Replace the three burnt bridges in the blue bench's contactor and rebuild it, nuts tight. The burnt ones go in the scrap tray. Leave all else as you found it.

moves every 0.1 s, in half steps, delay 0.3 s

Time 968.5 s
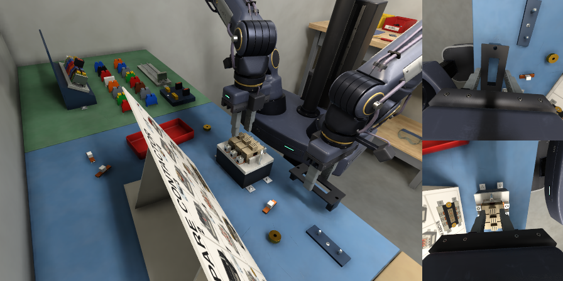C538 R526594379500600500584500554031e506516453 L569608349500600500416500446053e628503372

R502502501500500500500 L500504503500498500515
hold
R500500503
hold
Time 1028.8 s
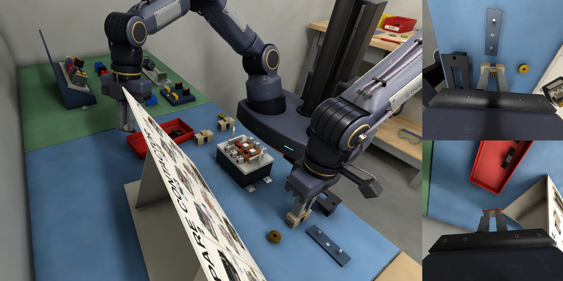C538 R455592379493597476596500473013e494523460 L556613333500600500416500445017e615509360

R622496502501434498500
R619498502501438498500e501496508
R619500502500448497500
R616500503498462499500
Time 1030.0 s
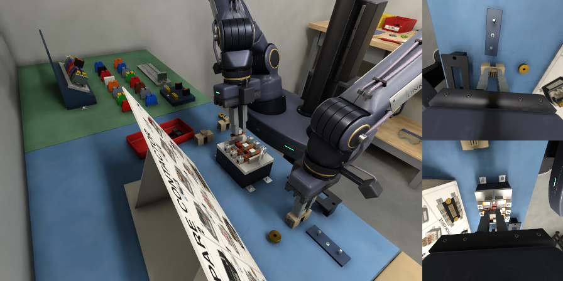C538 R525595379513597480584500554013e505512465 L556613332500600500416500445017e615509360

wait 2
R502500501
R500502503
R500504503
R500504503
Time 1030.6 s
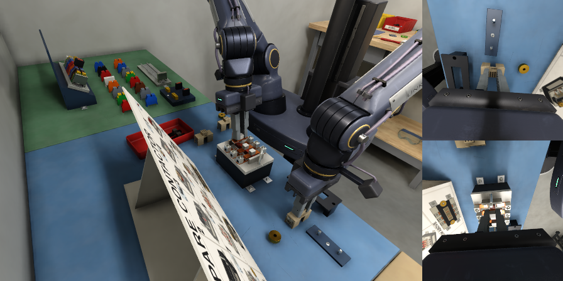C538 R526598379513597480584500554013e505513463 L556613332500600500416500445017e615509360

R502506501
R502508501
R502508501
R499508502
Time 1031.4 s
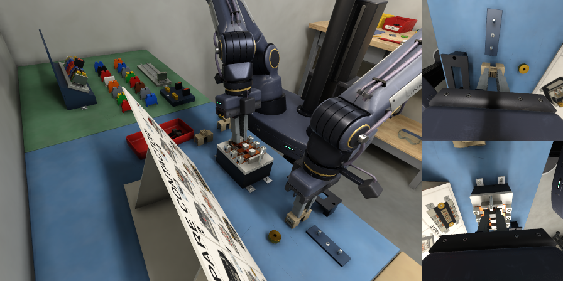C538 R526601379513597480584500554013e504514462 L556613332500600500416500445017e615509360

hold
R500500503500500500514
hold
hold
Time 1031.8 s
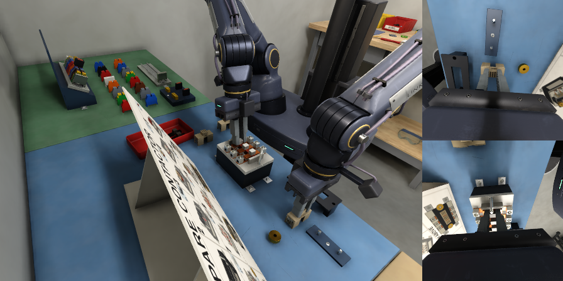C538 R526602379513597480584500554013e504514462 L556613332500600500416500445017e615509360

hold
R502498501
R502484501 L500486503
R502464501 L498468506
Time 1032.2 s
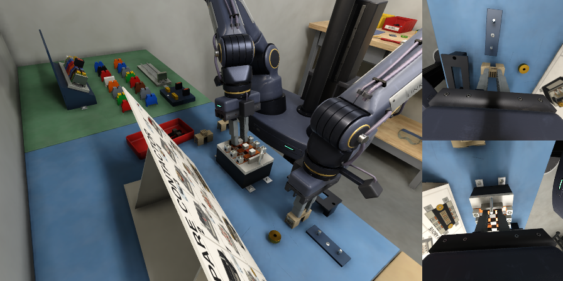C538 R526602379513597480584500554027e504514462 L556613332500600500416500445017e615509360

R499444504 L485438524
R493438510502500501504 L470412548
R471456531510500507500 L453398575
R445490556519500511500 L439400594501502498500
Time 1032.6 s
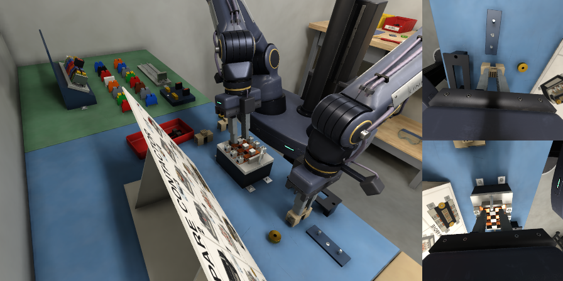C538 R526599379513597480584500554027e505513463 L556610333500600500416500445017e616508361

R423520575524500515500 L433416602
R416536585527500517500 L435444601
R428544576518500513500 L444478588
R443544558506500505500e484508526 L457506570
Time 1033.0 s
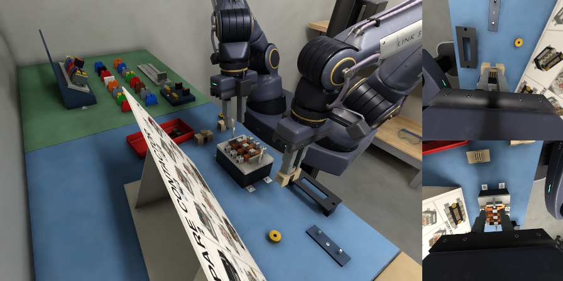C538 R519590385509599487584500554031e507510468 L546589347500600500416500446017e617504368

R467536535 L477526542
R487526515 L492538519
R500512503 L500530503
R503502500
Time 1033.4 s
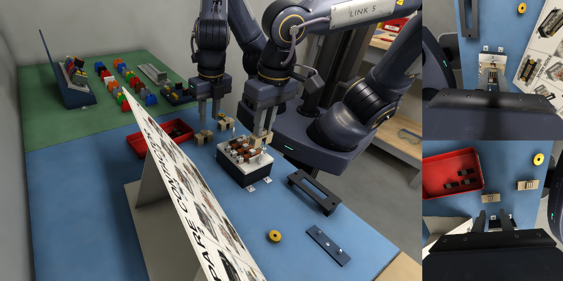C538 R503599401500600499584500554031e506510474 L534583366500600500416500446017e609504370

hold
hold
hold
hold
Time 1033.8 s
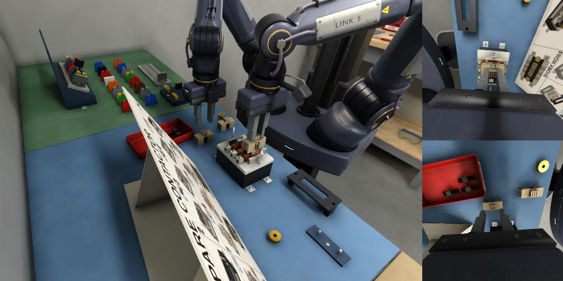C538 R501603403500600500584500554031e504511474 L532589368500600500416501446017e606505370

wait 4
L502500501
L502504501
L503508500
L503508500
L502508501
L502510501
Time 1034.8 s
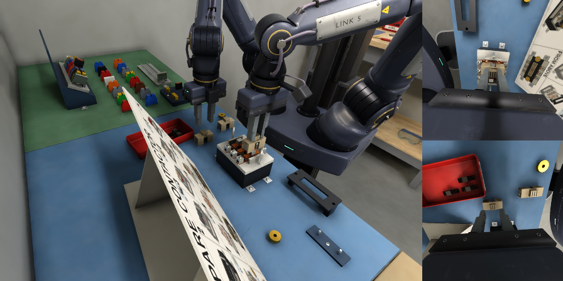C538 R501603403500600500584500554031e504511474 L532590368500600500416500446017e606505369

L502510501
L502508501
L502508501
L502510501
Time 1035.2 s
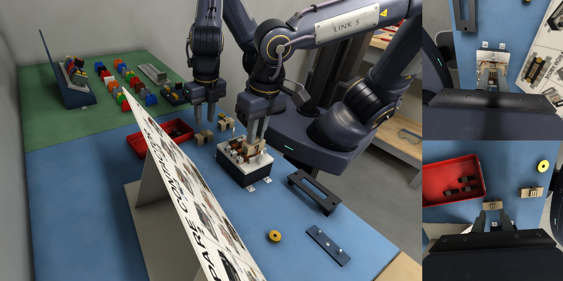C538 R501603403500600500584500554031e504511474 L532592368500600500416500446017e606505369

L502510501
L502508501
L502508501
L503510500
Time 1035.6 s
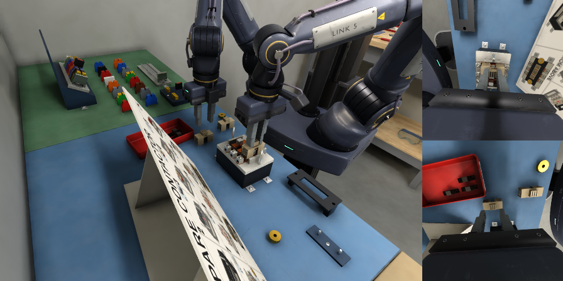C538 R501603403500600500584500554031e504511474 L532594368500600500416500446017e605505369

L503510500
L502508501
hold
hold
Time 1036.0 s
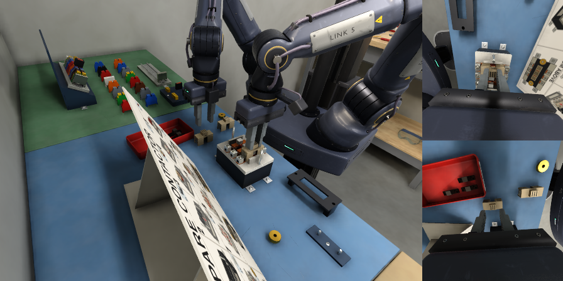C538 R501603403500600500584500554031e504511474 L532596368500600500416500446017e604506368

L502500501499500502514
hold
hold
hold
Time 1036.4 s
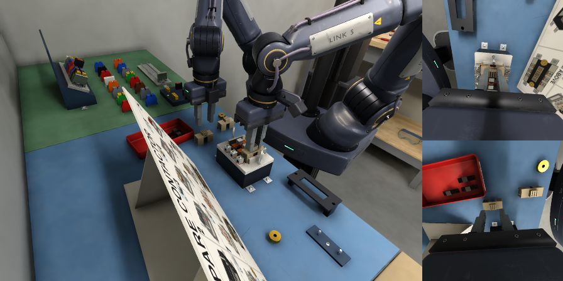C538 R501603403500600500584500554031e504511474 L533597368500600500416500446017e604506368

hold
hold
R502504501 L502492501
R502520501502498501500 L502476501
R502534501 L505464496
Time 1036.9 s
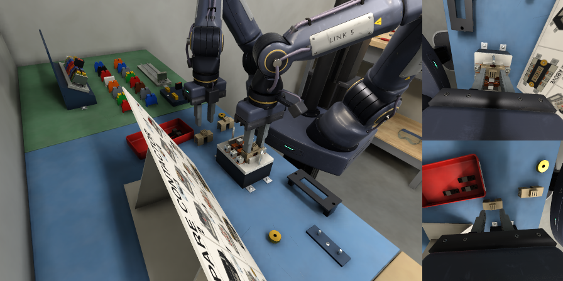C538 R501603403500600500584500554031e504511474 L533597368500600500416500446031e604506368

R502538501 L515470479
R502532501 L530486455
R502522501 L549500425
R502512501500500500482 L562510407
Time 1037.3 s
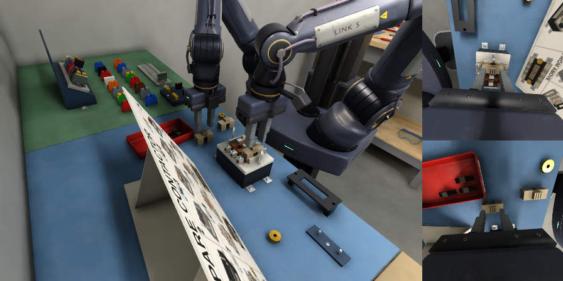C538 R501608403500600501584500555031e503513472 L533592367499600500416500446031e606505369

L567514400
R502502501 L563516405
L551516423
L538514444
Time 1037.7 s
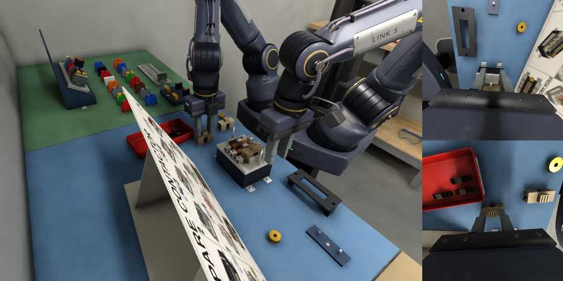C538 R501613403500600501584500555031e501514470 L544593350500600500416500446031e614504367

L520508472
L507504493
R500500503499500502495
hold
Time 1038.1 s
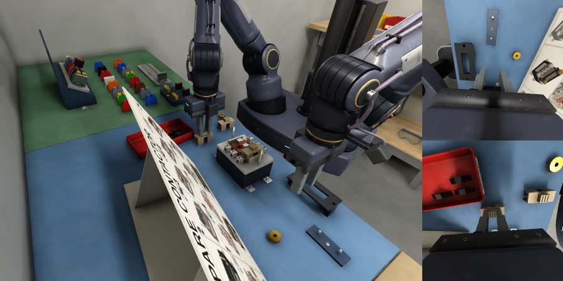C538 R501613403500600501584500555017e501514470 L554596335500600500416500446031e619505365

R502500501500500500500
hold
hold
R502484501
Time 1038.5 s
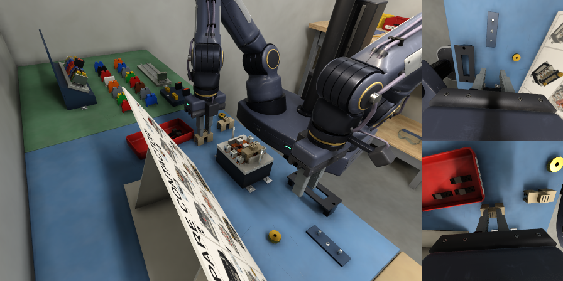C538 R501613403500600500584500555017e501514470 L554597334500600500416500446031e619505365

R502464501
R504434498
R510412493
R529402469
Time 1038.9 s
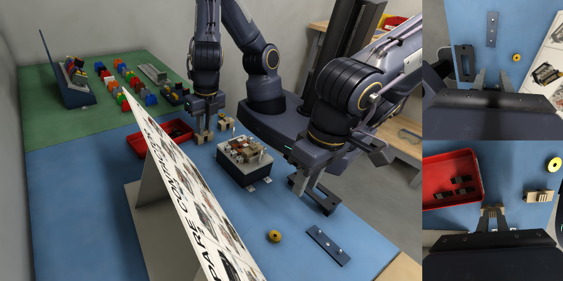C538 R501611403500600500584500555017e502514471 L554597335500600500416500446031e619505365

R550404447
R568422430
R578444423500502500500
R581470418
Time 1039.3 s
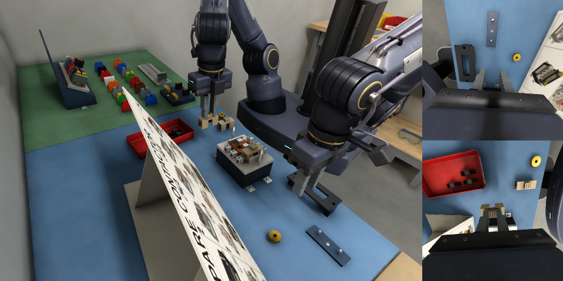C538 R506592398500600500584500555017e507510473 L554597335500600500416500446031e619505365

R576492422
R558508441
R537518463e501518454
R519530484
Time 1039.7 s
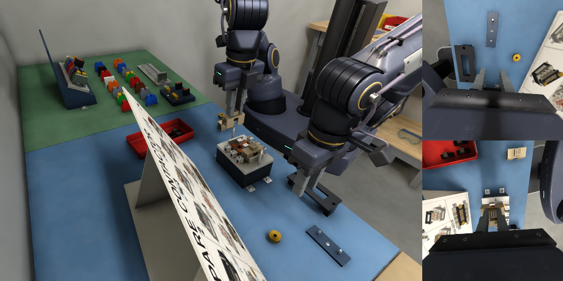C538 R522582381500600501584500554017e510510460 L554597334500600500416500446031e619505365

R505536496
R500524503
hold
hold
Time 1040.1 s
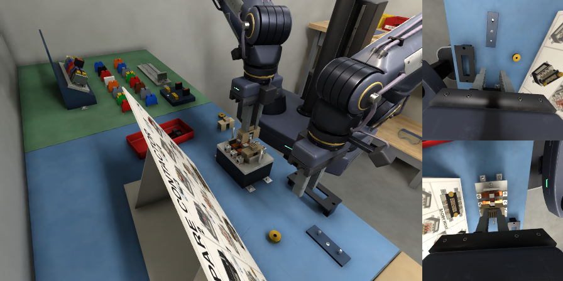C538 R529587373500600500584500554017e511514448 L554597334500600500416500446031e619505365

hold
hold
hold
R499500504
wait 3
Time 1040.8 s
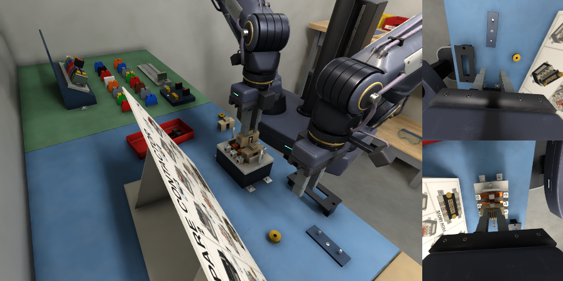C538 R529589373500600500584500554017e511514448 L554597334500600500416500446031e619505365

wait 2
R500502503
R500508503
R502510501
R500508500
R500508503
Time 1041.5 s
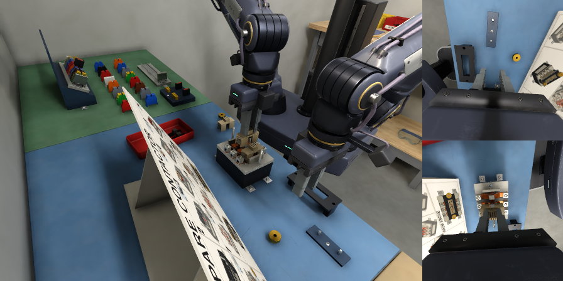C538 R529589374500600500584500554017e511514448 L554597334500600500416500446031e619505365

R500510503
R500510503
R500510503
R500508503
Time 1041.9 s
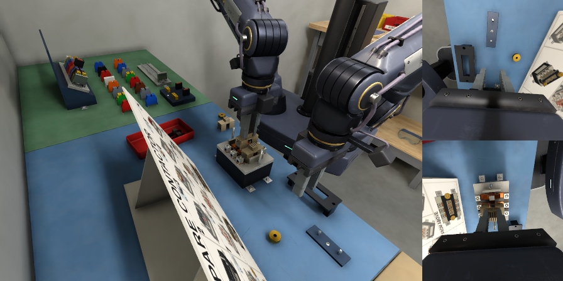C538 R529592374500600500584500554017e510515448 L554597334500600500416500446031e619505365

R500508503
R500508503
R502510501
R502508501
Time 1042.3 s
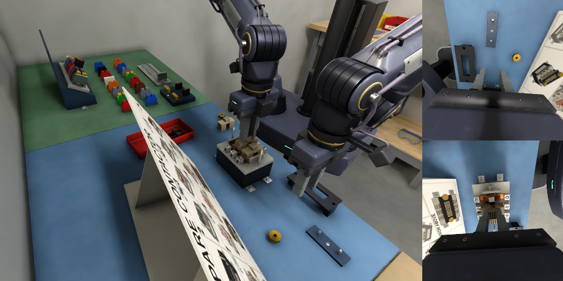C538 R529594374500600500584500554017e510515447 L554597334500600500416500446031e619505365

R500508503
R500506503
hold
hold
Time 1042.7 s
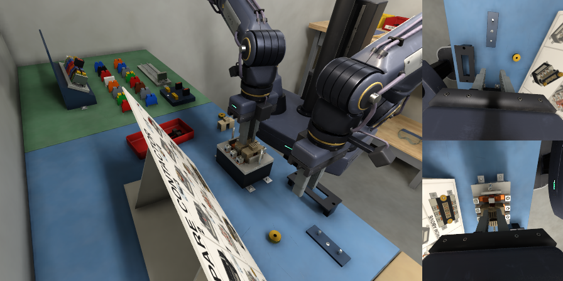C538 R529596374500600500584500554017e510516446 L554597334500600500416500446031e619505365

R502500501500500500514
hold
hold
R500500503
hold
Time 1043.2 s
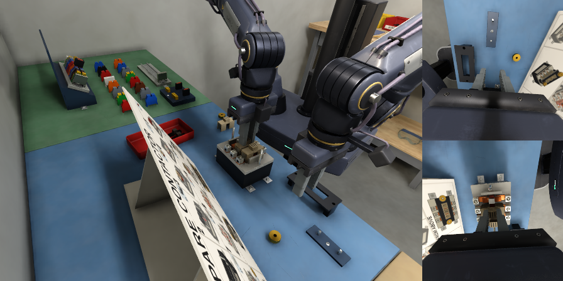C538 R529597374500600500584500554017e509516446 L554597334500600500416500446031e619505365

hold
R500490503 L507500507500500500537
R500472503 L519502518
R499460512 L537508537
R497462528 L557514558
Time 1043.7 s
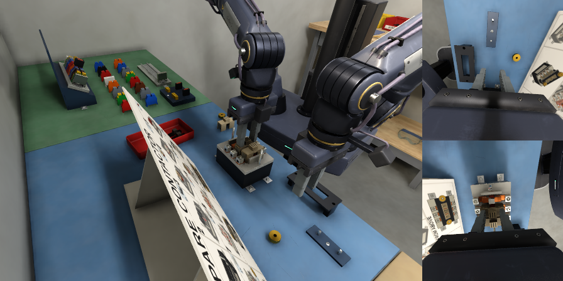C538 R529597374500600500584500554031e509516446 L554597334500600500416500446031e619505365

R492478556 L562516562
R486494588 L553518553
R479512608 L533516533
R477524617 L513512517
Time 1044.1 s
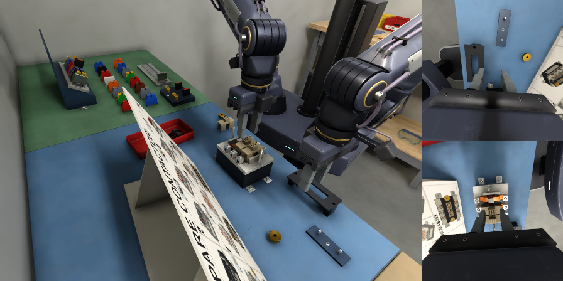C538 R529591376500600500584500554031e510514450 L562599342500600500416500446045e625503370

R481528615 L504506505
R481530615
R483532606
R487532587
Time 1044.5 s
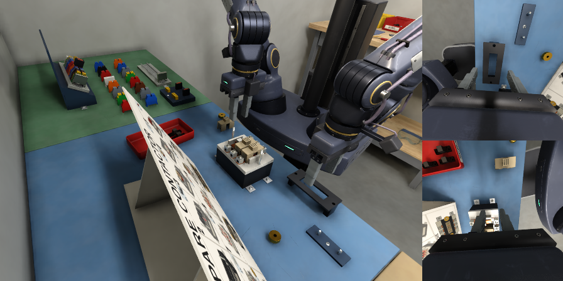C538 R524593398500600500584500554031e512507470 L569603349499600500416500446068e631502374

R492526556500498500500
R496518526 L500500500
R500510507
hold
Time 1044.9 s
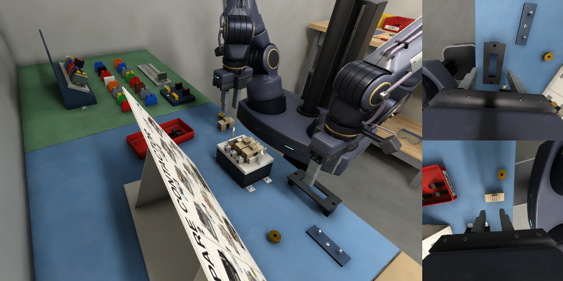C538 R521600420500600500584500554031e519503488 L570603349500600500416500446068e631502374

hold
hold
hold
R502516501 L500514503
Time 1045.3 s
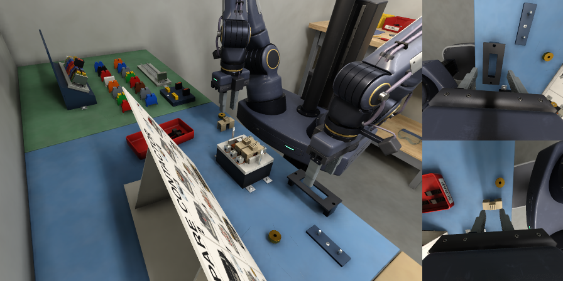C538 R520603423500600500584500555031e520503490 L569603349500600500416500446068e630502374

R500532503 L500532503500498500500
R499538502 L502538501
R502536501 L502534501
R503526502 L500526503
R502516501500500500482 L500516503498500499478
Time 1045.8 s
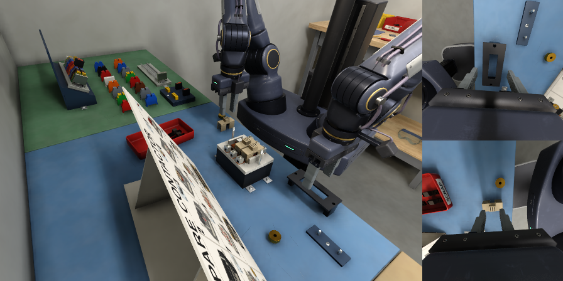C538 R520606423500600500584500555031e518503488 L569607349500600500416500445068e629502373

R500508503
L502502501
R502500501
hold
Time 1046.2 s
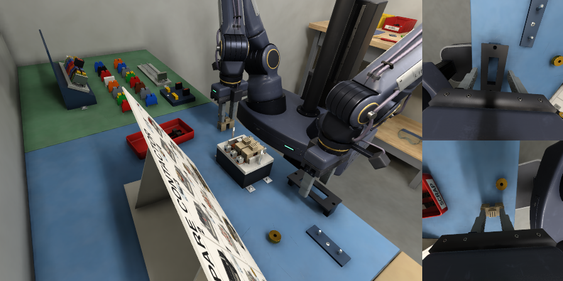C538 R520612423500600500584500555031e514505484 L569613350500600500416500445068e626503370

hold
hold
L502498501500500500492
R502498501500500500495
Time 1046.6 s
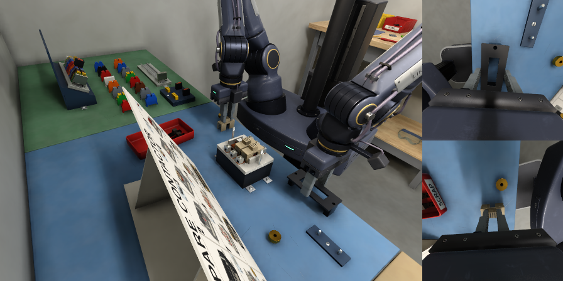C538 R520613423500600500584500555017e514505484 L569613350500600500416500445053e625503369

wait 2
R500484500
R501466496
R505438476
R507416449
R511406419500502500500e487506471
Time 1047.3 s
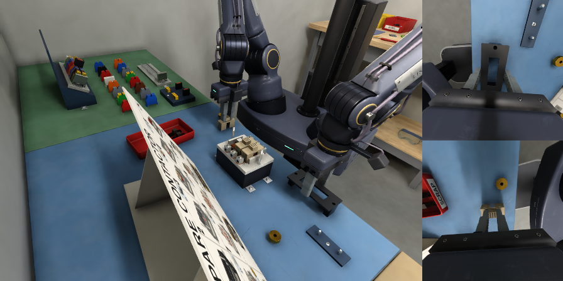C538 R520611423500600500584500555017e515505484 L569613349501600500416500445053e625503369

R513408401
R514420389
R515442390
R514466395
